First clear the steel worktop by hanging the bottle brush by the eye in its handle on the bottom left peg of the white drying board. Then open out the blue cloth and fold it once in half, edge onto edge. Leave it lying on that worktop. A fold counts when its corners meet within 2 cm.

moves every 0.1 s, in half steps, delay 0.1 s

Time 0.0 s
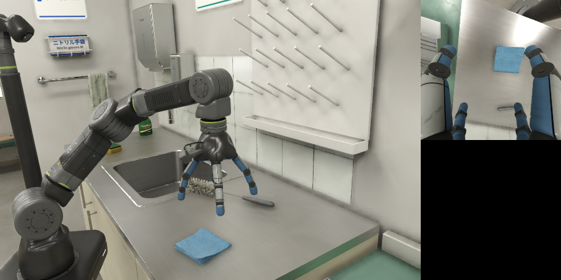C516 R496585431500600500496500600150t500414647i586500647m500586647r414500647e425548482

hold
R502502505500496500500t500506500i494500500m500494500r506500500
R507506516500488500500t500512500i489500500m500489500r511500500
R511510530500478500500t500511500i489500500m500489500r511500500
R518516546500468500500t500509499i490500499m500490499r510500499
R523520556500460500500t500506500i489500500m500489500r511500500
R524522559500456500500t500505500i489500500m500489500r511500500
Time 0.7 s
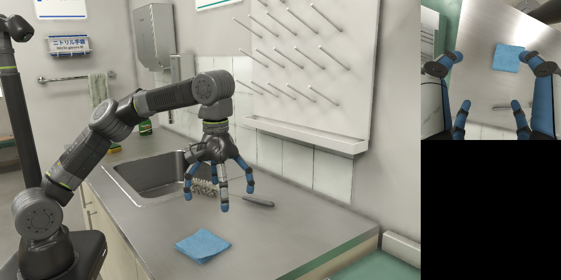C516 R498587436500600500482500598126t500429647i571500647m500571647r429500647e424549484

R524522559500456500500t500505500i488500500m500488500r512500500
R525522562500456500500t500507500i489500500m500489500r511500500
R525522562500456500500t500508500i489500500m500489500r511500500
R525522562500454500500t500508500i488500500m500488500r512500500
R523522561500456500500t500509500i488500500m500488500r512500500e496502509
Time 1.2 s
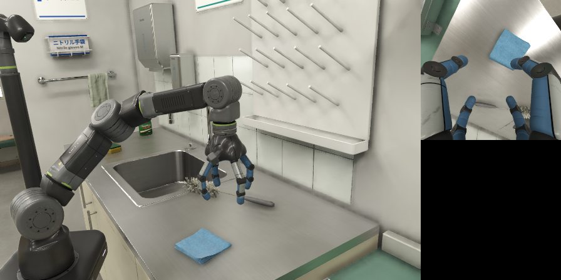C516 R504591449500600500451500587099t500439647i554500647m500554647r446500647e424551488

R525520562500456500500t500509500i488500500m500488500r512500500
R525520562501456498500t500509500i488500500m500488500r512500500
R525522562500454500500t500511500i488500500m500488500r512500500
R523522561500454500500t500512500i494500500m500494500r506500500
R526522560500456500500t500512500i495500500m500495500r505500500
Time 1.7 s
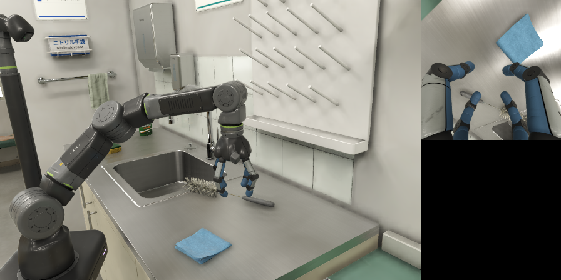C516 R509596462500600500425500566066t500454647i536500647m500536647r464500647e424552490

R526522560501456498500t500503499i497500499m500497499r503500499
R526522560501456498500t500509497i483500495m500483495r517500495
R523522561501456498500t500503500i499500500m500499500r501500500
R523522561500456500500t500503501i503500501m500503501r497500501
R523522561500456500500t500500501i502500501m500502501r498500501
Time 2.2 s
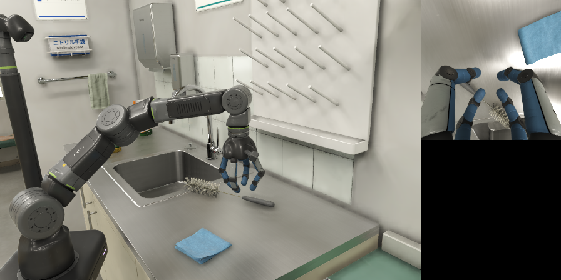C516 R514601475501600500407501538046t500465646i527500645m500527645r473500645e426556493

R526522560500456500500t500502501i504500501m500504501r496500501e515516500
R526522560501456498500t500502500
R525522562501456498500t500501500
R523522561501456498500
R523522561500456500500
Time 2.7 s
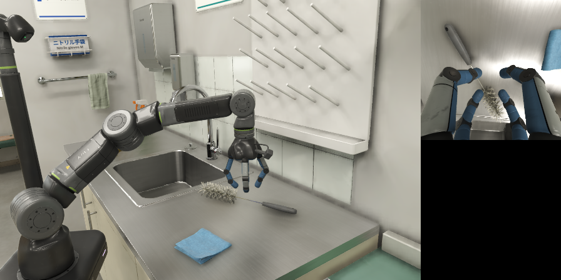C516 R520605489501600500400501505050t500467647i533500647m500533647r467500647e430560493

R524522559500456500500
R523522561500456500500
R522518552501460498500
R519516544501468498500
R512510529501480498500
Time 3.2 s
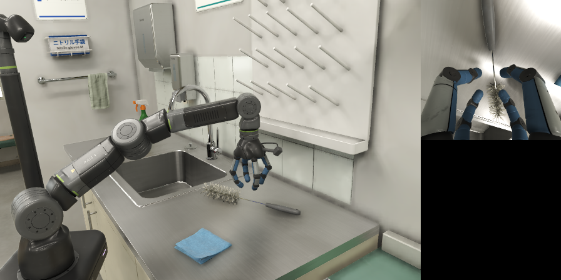C516 R525610501502600500404501473050t500467647i533500647m500533647r467500647e435568491

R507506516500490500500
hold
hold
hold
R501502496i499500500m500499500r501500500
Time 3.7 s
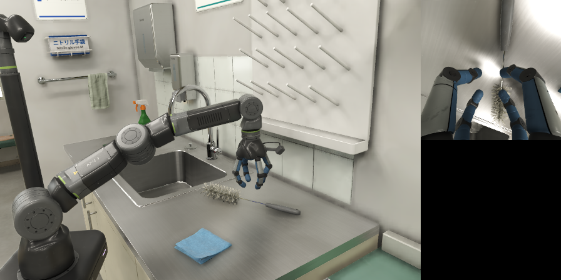C516 R526611504502600500406502467050t500467647i533500647m500533647r467500647e437570490

R503508488t500505500i495500500m500495500r505500500
R507514477
R510524465499500502500t500505500i495500500m500495500r505500500
R513530456t500504499i494500498m500494498r506500498
R513532456t500512495i481500492m500481492r519500492
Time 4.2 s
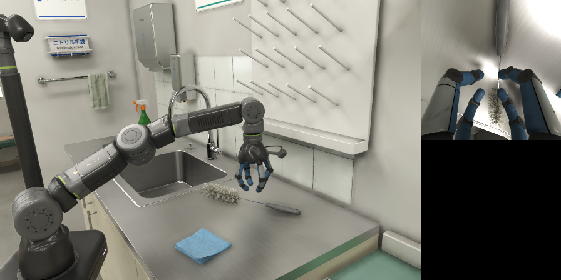C516 R527614498501600500406501467038t500473646i527500646m500527646r473500646e438570490

R512526464499500502500t500503499i495500498m500495498r505500498
R507516477t500507497i489500496m500489496r511500496
Rt500495503i509500504m500509504r491500504
hold
R501500498t500494503
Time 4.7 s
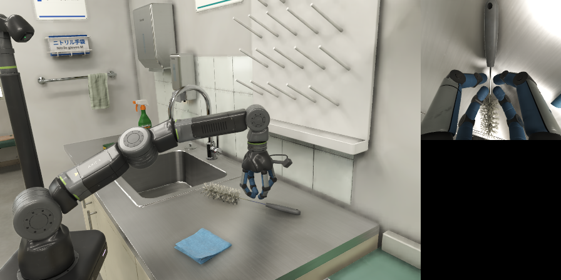C516 R529618494500600500406500467029t500476646i522500645m500522645r478500645e439572488

Re500494494
Rt500499500
hold
hold
hold
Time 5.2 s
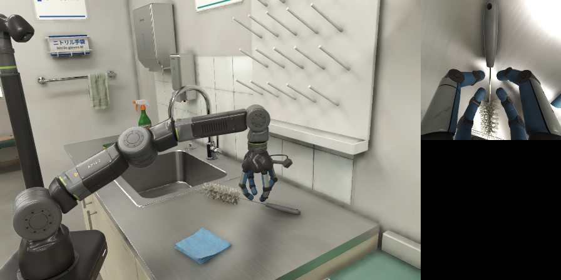C516 R529618493500600499406500467035t500474646i526500646m500525646r474500646e439571487

R500512500
R502526501
R501538503
R501538503
R500526500
hold
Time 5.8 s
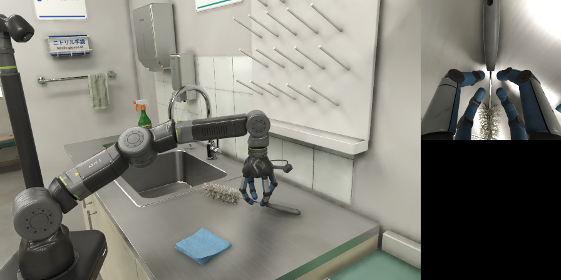C516 R529624494500600500406500467036t500474646i526500646m500526646r474500646e438572490

R500504500
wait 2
Rt500503500i498500500m500498500r502500500
Rt500505500i496500500m500496500r504500500
hold
Rt500505500i496500500m500496500r504500500
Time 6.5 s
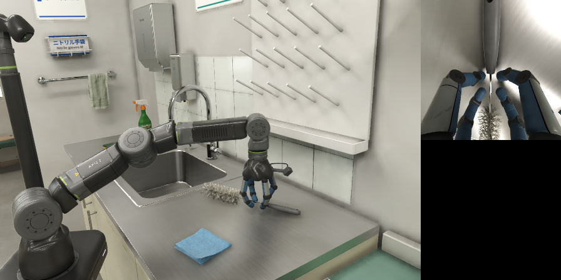C516 R529625494500600499406500467030t500478647i523500646m500523646r477500646e438572490

Rt500505500i496500500m500496500r504500500
Rt500505500i496500500m500496500r504500500
Rt500505500i496500500m500496500r504500500
Rt500505500i496500500m500496500r504500500
Rt500505500i495500500m500495500r505500500
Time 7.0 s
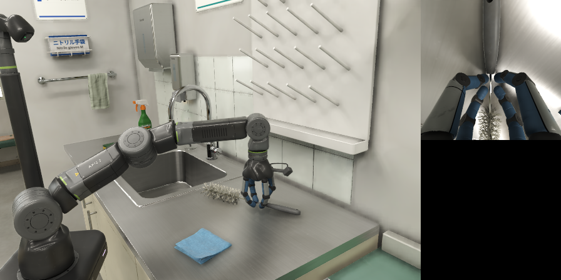C516 R529625494500600499406500467017t500485647i518500646m500518646r482500646e438572490

Rt500505500i495500500m500495500r505500500
Rt500505500i495500500m500495500r505500500
Ri497500500m500495500r505500500
Rt500499500i501500500m500499500r505500500
Rt500499499r505500500
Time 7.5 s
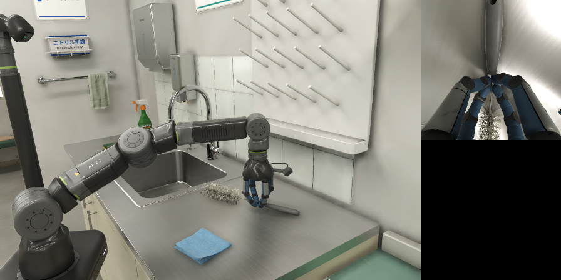C516 R529625494500600499406500467006t500490647i513501647m500512647r488500647e438572490

Rt500503499i497499499m500497499r502500499
Rt500508497i490499496m500491496r507500496
Rt500511495i485499493m499485493r513500492
Rt500512493i484499491m499483491r516500490
hold
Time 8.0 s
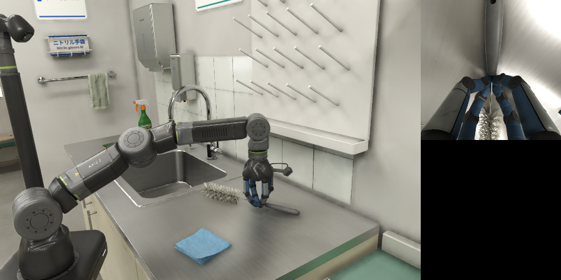C516 R529625494500600499406500467000t500493646i509500645m500508646r492501646e438572490

Ri488501493
Rt500509495
Rt500497501i505503503m500498502r503498501
hold
Rr505499500
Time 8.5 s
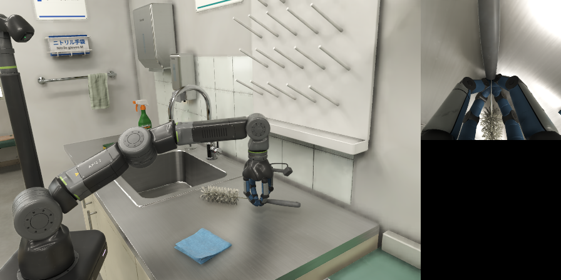C516 R529625494500600499406500467000t500492646i509498645m501508647r490501648e438572490

Rt500505498i495502498m499494496r507500496
Rt500510496i488501494m499488492r513500492
Rt500513493i483501490m499483488r518500488
Rm500484490
Ri488502493
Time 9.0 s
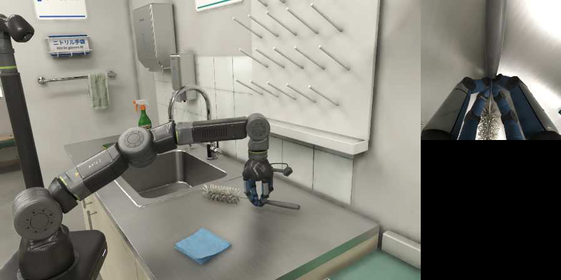C516 R529625494500600499406500467000t500494646i507497644m498505646r493502646e438572490

hold
R497500501
R488496504
R474494507
R455494510
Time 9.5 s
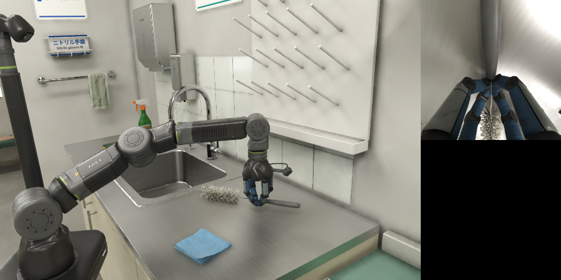C516 R528624494500600500406500467000t500494646i506497644m499505646r493502646e436570492

R441496513
R433498516e432446546
R431498517
R431498516
R429500515
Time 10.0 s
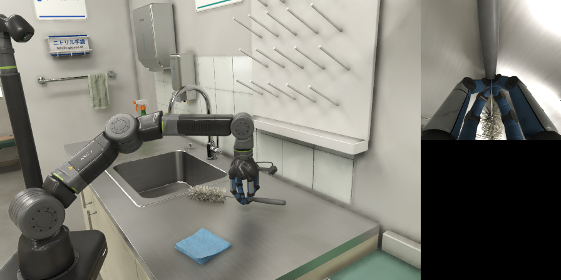C516 R515624497500600500406500467000t500494646i506497644m500506646r492502647e422560502

R429500515
R431500516
R443502514e445468513
R455506510
R469514507
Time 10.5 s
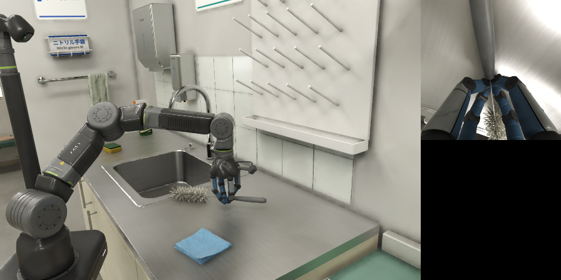C516 R501624500501600500406500467000t500494646i506496644m501506646r492502647e409552506

R478516506
R488514502
hold
hold
hold
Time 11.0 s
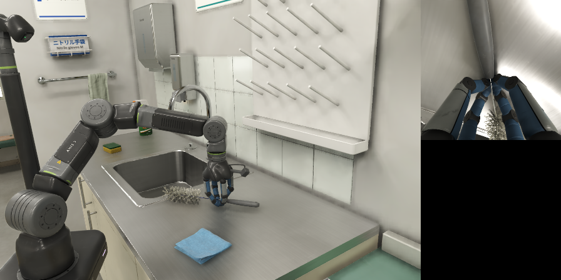C516 R498627501500600500406500467000t500494646i506496644m502506646r492502647e407552507

Rt500507496i492503496m498490493r512498493
Rt500501499i500503500m498498498r504499498
Rt500496501i506503502m499504500r497499500
Rt500490501i512503502m499509500r492499500
Rt500486500i516502501m498513500r487499499
Rt500483500i518501501m499517500r484499500
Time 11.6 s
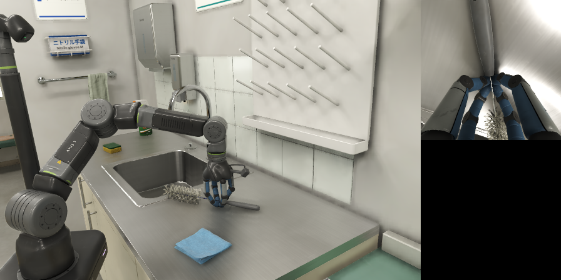C516 R498627501500600499406500467015t500484647i517499646m501515646r485501647e407552507

Rt500483500i519501501m499518501r482499500
Ri512501500
Ri505500500
Rm500503500
hold
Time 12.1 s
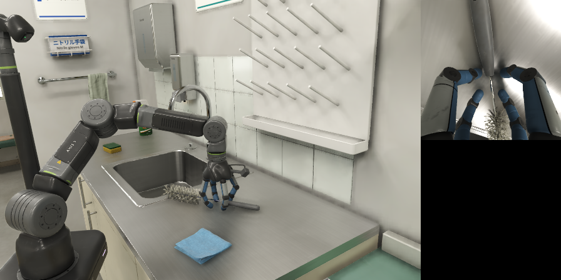C516 R498627501500600499406500467050t500467647i533500647m500533647r467500647e407552507

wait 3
R502482501
R504462500
R517438494500498500500
R532428489500496500500
R558442480502492501500
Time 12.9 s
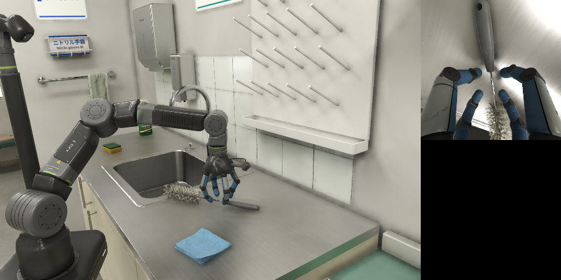C516 R500618500500600499406500466050t500467647i533500647m500533647r467500647e409551506

R577464475502488501500
R592484470500484500500e594542454
R594492469500482500500
R584494473500486500500
R565498477501488498500
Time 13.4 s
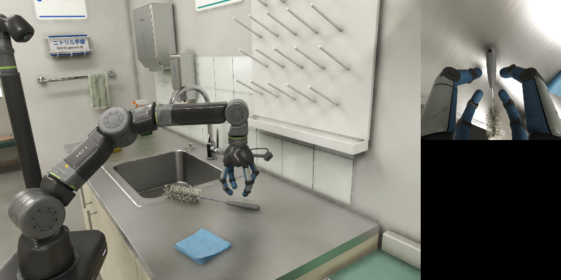C516 R518613494499600499410499457050t500467647i533500647m500533647r467500647e427560496

R539498488
hold
hold
hold
R500504500495500502500
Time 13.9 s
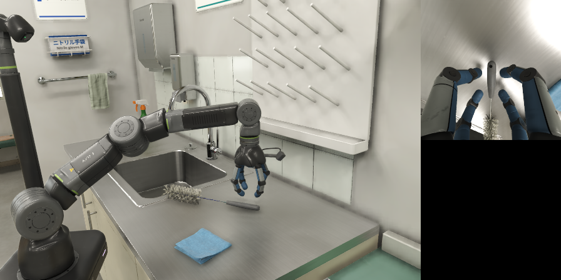C516 R523613493500600500411500454050t500467647i533500647m500533647r467500647e432564492

R497510501488500504500
R495518502480500507500
R494526504473498509500
R494536504473498509500
R497542503478500506500
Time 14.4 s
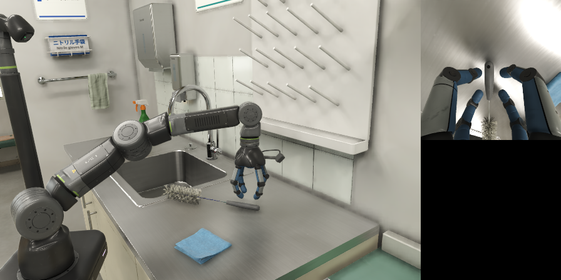C516 R522617493496599486412490454050t500467647i533500647m500533647r467500647e435569494

R497546501488500504500
R499542502
R498530499
R500514500
hold
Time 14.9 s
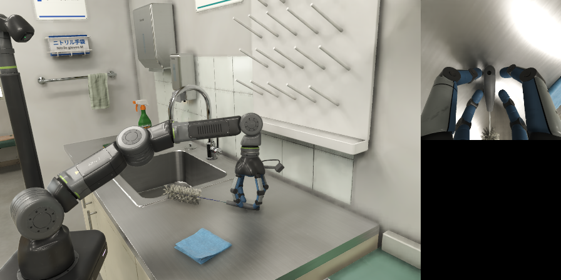C516 R521624493494598480412486455050t500467647i533500647m500533647r467500647e435573497

hold
R500500500
hold
R500504500
R500508500
R500512500
R500514500
R500514500
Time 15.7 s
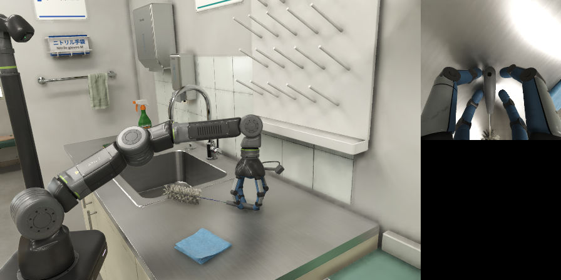C516 R522626493494598480412486455050t500467647i533500647m500533647r467500647e434573498

R500500500
hold
hold
hold
hold
hold
